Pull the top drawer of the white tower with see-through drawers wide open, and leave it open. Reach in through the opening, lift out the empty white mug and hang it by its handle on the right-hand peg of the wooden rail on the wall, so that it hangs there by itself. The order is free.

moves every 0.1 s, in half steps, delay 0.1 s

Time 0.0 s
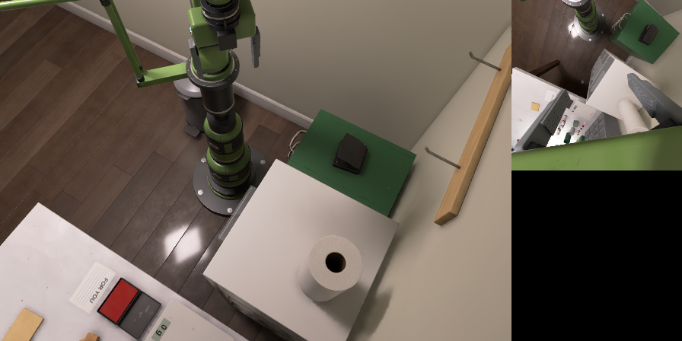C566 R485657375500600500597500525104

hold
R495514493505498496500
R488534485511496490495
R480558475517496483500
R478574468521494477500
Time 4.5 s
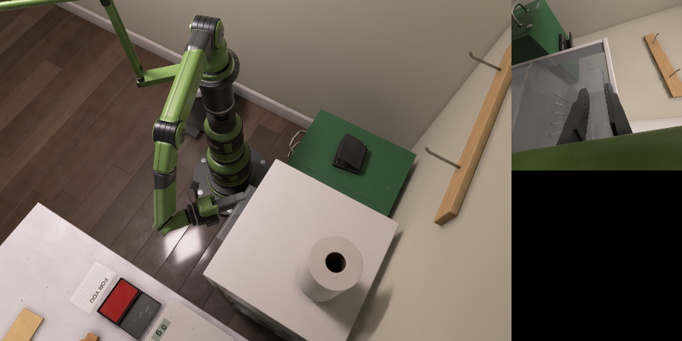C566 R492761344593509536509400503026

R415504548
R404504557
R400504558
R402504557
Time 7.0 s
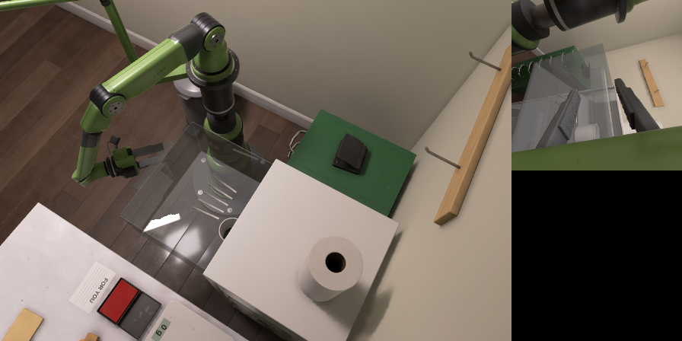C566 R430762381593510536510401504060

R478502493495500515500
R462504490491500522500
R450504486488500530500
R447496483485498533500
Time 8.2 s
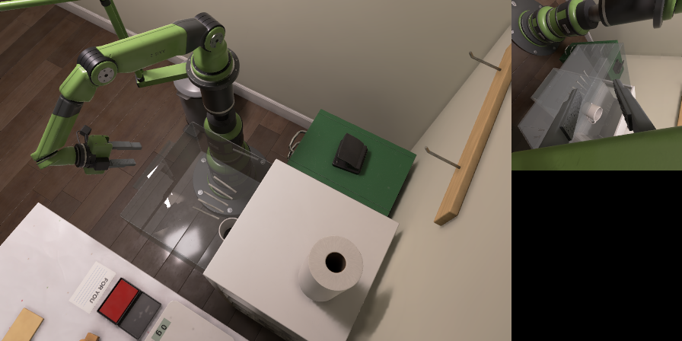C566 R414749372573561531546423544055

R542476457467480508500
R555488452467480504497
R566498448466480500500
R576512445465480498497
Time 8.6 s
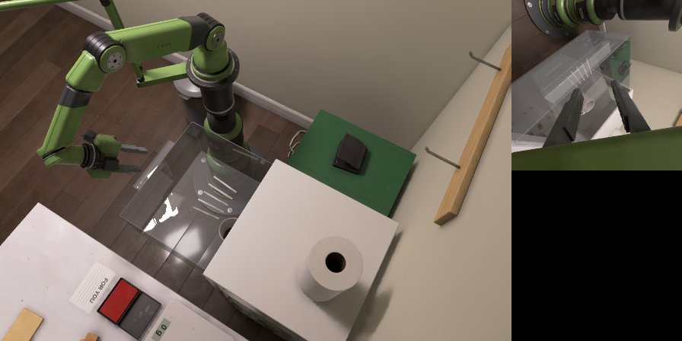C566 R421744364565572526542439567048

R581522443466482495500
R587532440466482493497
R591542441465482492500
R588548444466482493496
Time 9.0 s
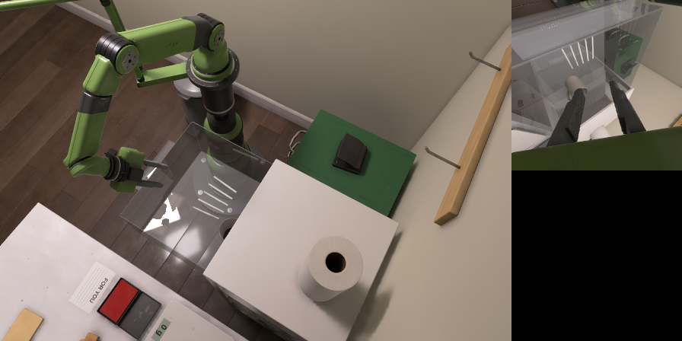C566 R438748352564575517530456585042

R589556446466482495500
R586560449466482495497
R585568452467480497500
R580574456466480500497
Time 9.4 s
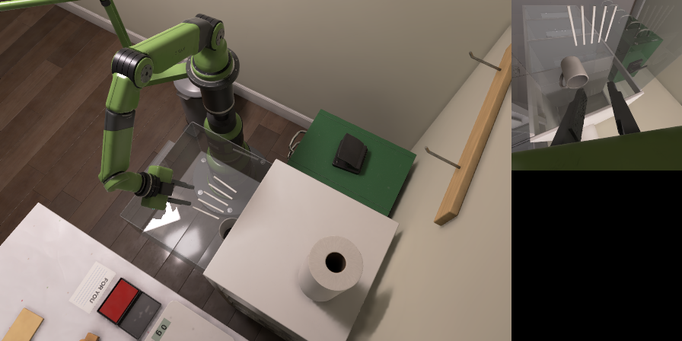C566 R456758341565575508516476596035

R576580464468482501500
R565574474475486503500
R551560483484492502500
R531538493492496501500
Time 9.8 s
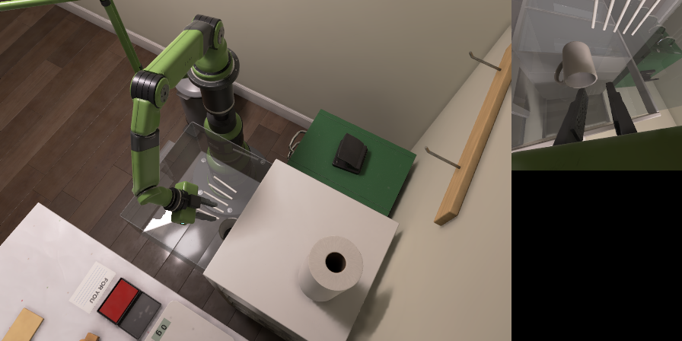C566 R471773334565576501503496600032

R514520497
R504506499500500500497
R500500500500500500497
R498500501500500500497
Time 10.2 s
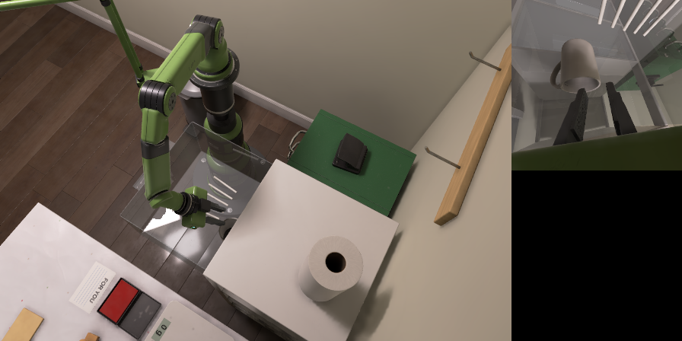C566 R476778333564577499502500600031

R498500501
hold
hold
R515516499500506500500
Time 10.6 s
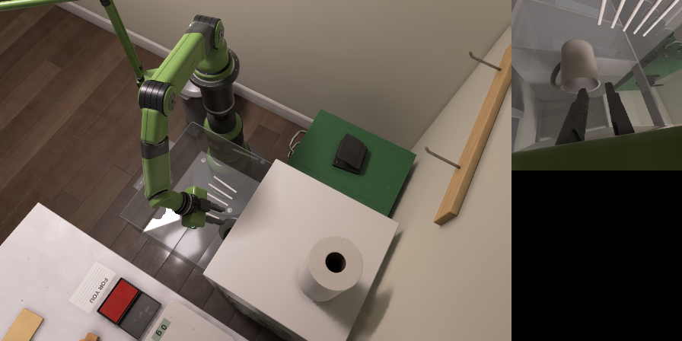C566 R475778333564577499501500600029

R528532500500512500500
R537542501500512500500
R532540499
R531538497
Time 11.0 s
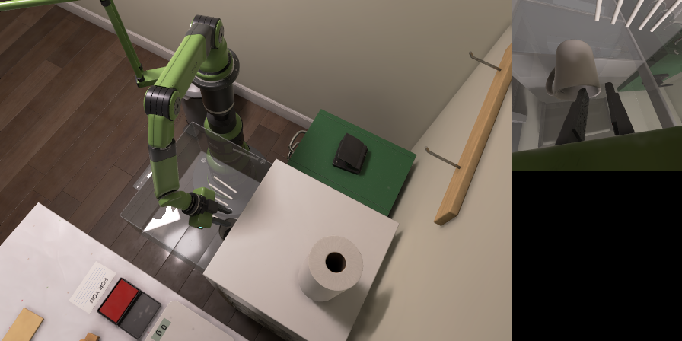C566 R481785333564577495508500600029

R526534497
R516520498
hold
R500500500500502500500
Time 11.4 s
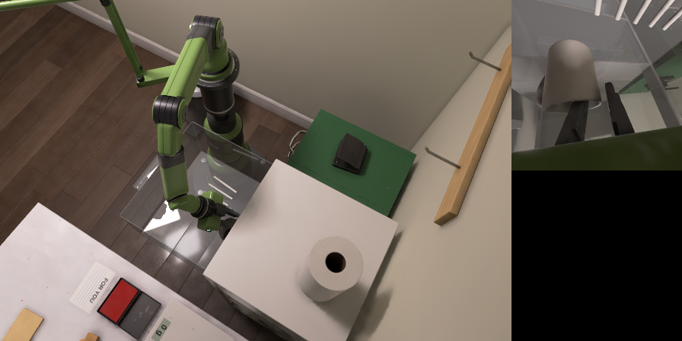C566 R485790332564577495508500600029

R500500500500502500471
hold
hold
hold
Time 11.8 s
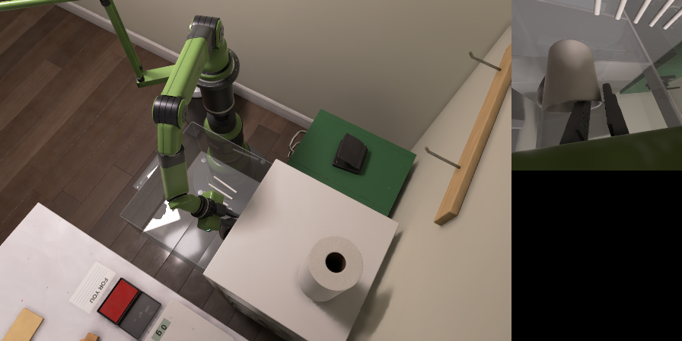C566 R485790332564577494509500600016

hold
hold
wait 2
R485484506
R467464510501500502500
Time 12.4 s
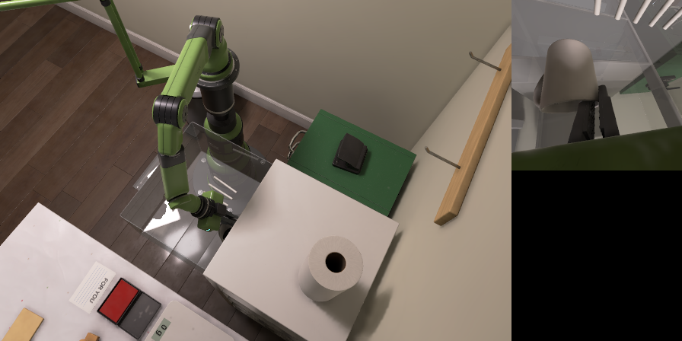C566 R485790333564577494509500600009

R454436515498502507500
R452418520497504514500
R460404523495506521500
R475396524493508526500
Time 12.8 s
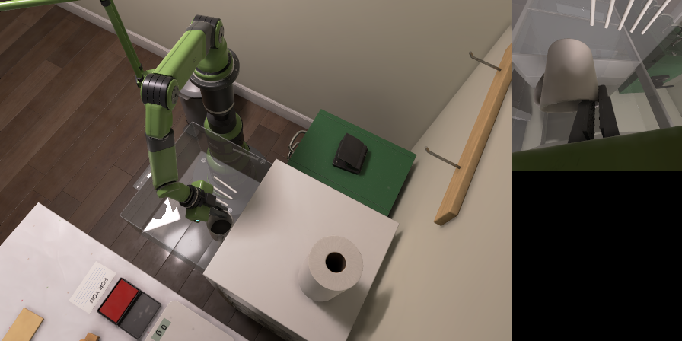C566 R476777336558581492511502599009

R494394525489510528500
R510394526485512529500
R527398526482512526500
R541400525479512525500
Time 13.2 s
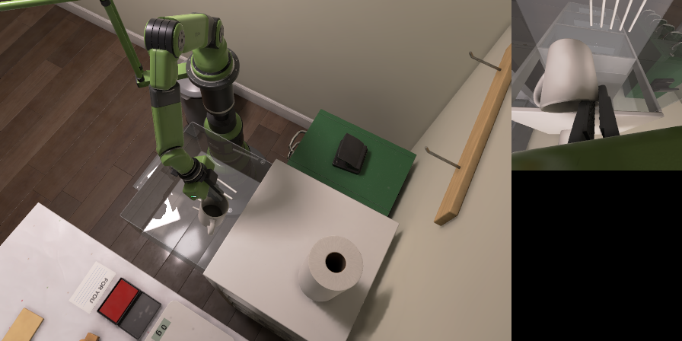C566 R475756341540590481518513598009

R556408524476512522500
R566412523473512519500
R575420519471510513500
R582424515469508509500
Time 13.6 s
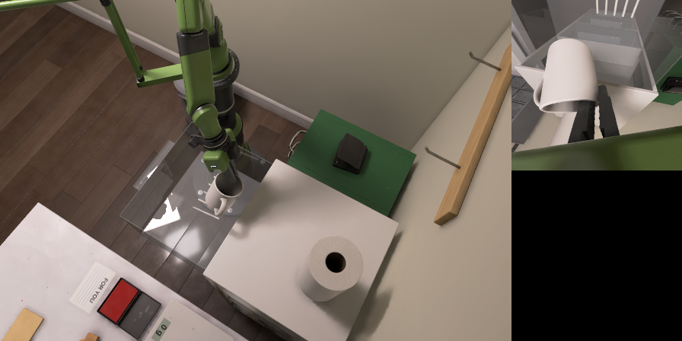C566 R487738346524589463523532592009

R586432509472506506500
R589436506472504504500
R594438502470500500500
R598438500470498498500
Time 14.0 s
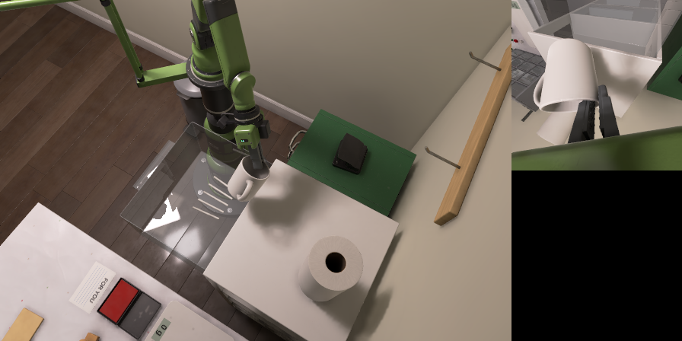C566 R504725348519581444525551582009

R604438500469498496500
R606442499469498496500
R609444501469496496500
R607446501468494495500
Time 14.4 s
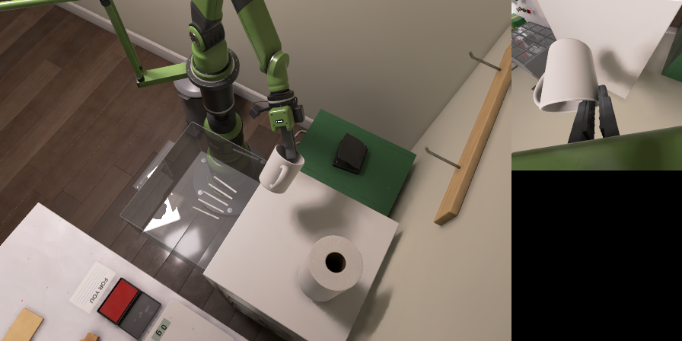C566 R525713348521567429525567570009

R610446502466494495500
R608446505466494495500
R609446507467494497500
R609448507466494495500
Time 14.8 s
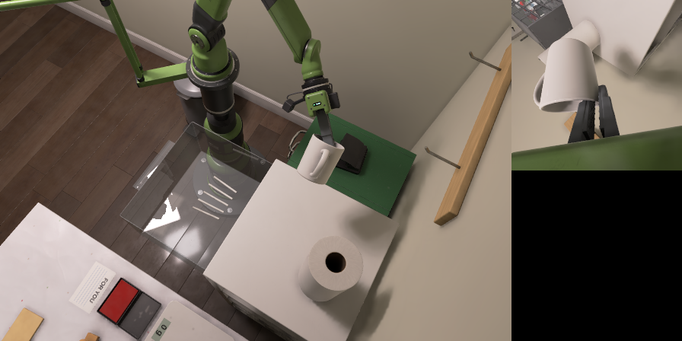C566 R547703349526549416526580554009

R610450504468494495500
R610452502469494496500
R607456497471496498500
R607464490474498499500
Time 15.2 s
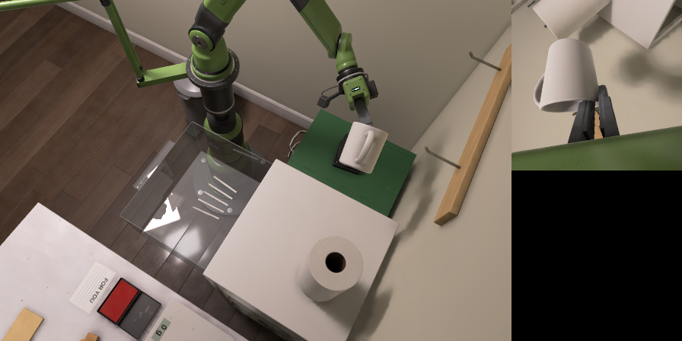C566 R570693350530529409526589537009

R591476481480498499500
R567488480
R536494482
R514496491498500501500
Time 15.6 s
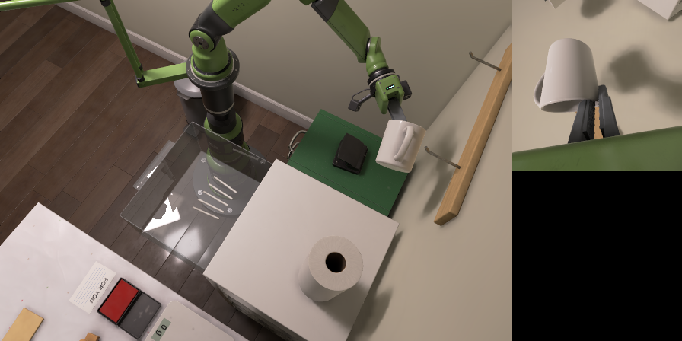C566 R587689347531519407527592527009

hold
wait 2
R498500501498500501500
R505498496499500503500
R519496489499498504500
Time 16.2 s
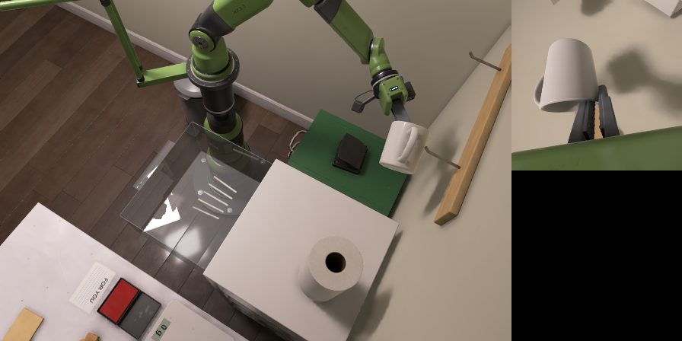C566 R587689346530518407527592527009

R532496482500498506500
R534500481502498506500
R528502483501498504500
R524506485
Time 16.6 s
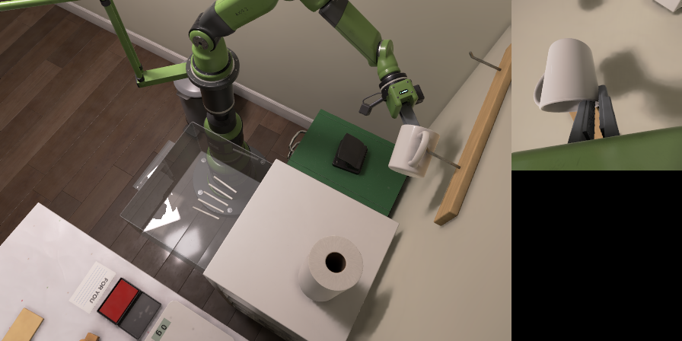C566 R592689343531521407524593528009

R521510488
R519512489
R517510489
R516510490
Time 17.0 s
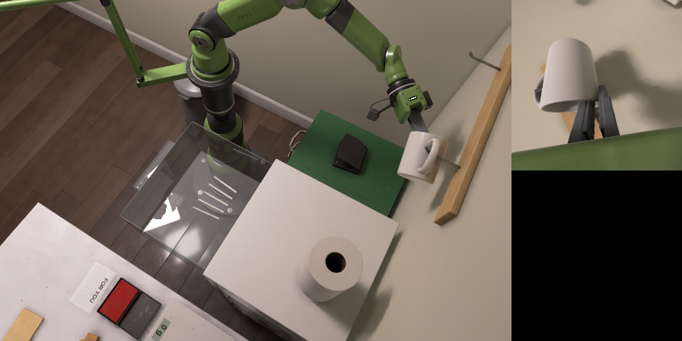C566 R597691341531521407523593529009

R514510491
R513510489
R512508491
R507504495
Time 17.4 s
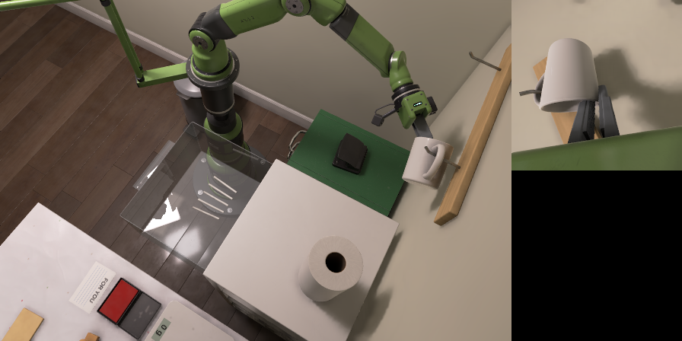C566 R600693339531521407523593529009

hold
hold
R500504500
R500508500500500500521
hold
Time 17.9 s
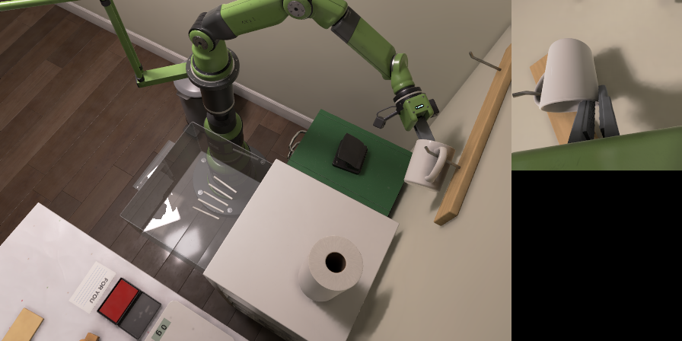C566 R601694338531521407523593529009

hold
hold
hold
hold
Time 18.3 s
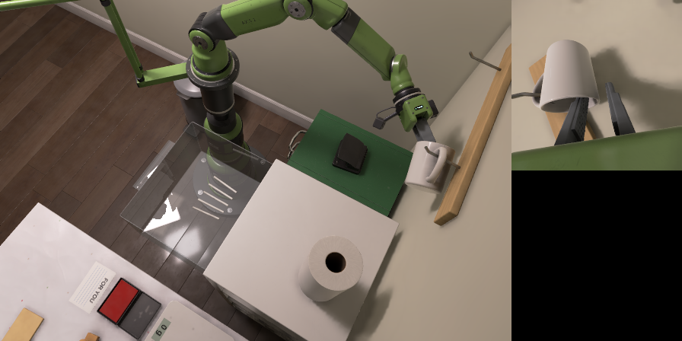C566 R601695338531521407523593529030

R499500503
R498494518
R497488537500500500506
R489486551
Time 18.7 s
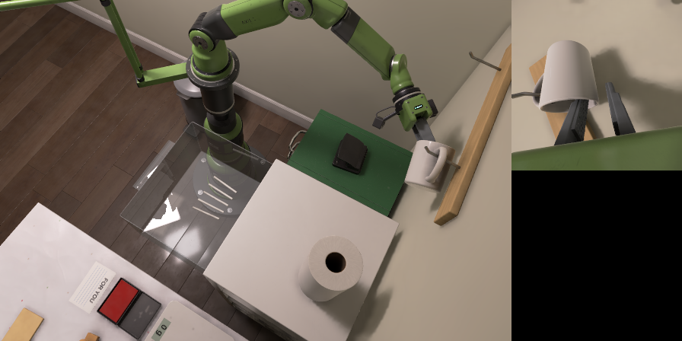C566 R601694340531521407523593529030

R478484555500500500529
R455484553
R439486548500500500528
R437488538
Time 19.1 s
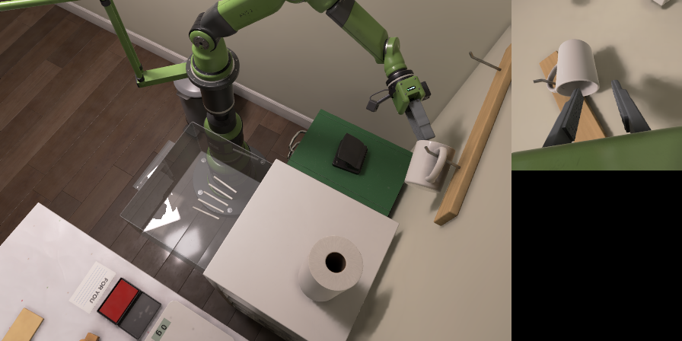C566 R596691350531521407523593529056

R455492527
R475496513
hold
hold
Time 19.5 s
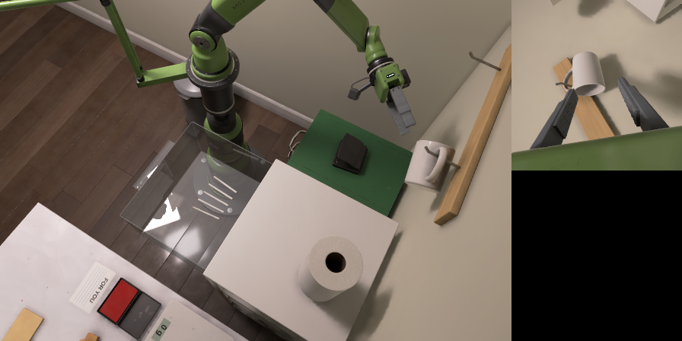C566 R586689356532521408523593529070

hold
hold
hold
hold
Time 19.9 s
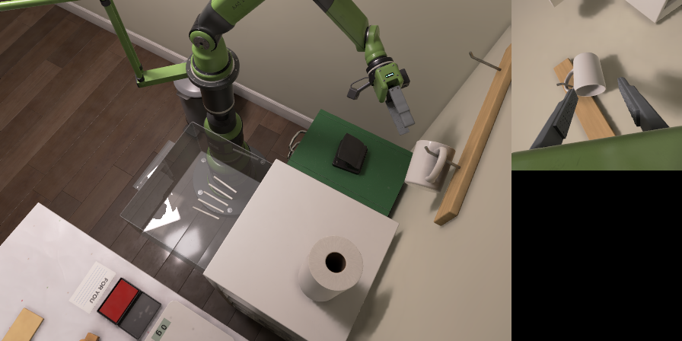C566 R586689356531521407523593529070

hold
hold
hold
hold
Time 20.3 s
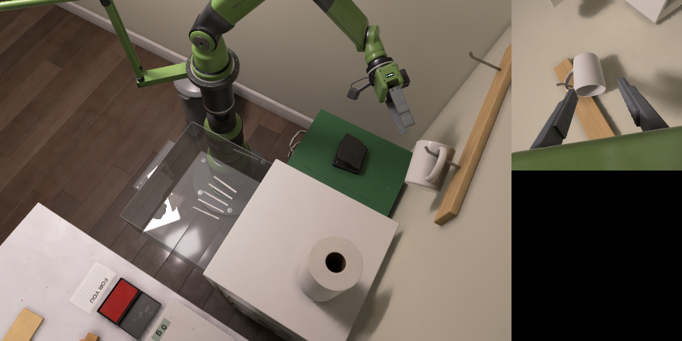C566 R586689356531521407523593529070

done
